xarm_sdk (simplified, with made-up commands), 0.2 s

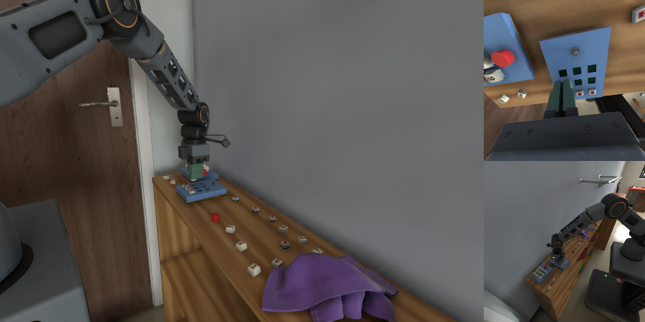R 533 252 63, 0 0 -100, -14 -99 -1, 3. Base. Camera 164 -386 318, 63 72 -28, 75 -66 2
arm.set_servo_cartesian([533.0, 251.7, 62.5, -179.7, -0.2, -8.0])
arm.set_gripper_position(24)
base.move(0.0, 0.0, 0.0)

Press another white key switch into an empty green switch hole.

arm.set_servo_cartesian([533.0, 251.8, 54.4, -179.7, -0.2, -8.0])
arm.set_gripper_position(2)
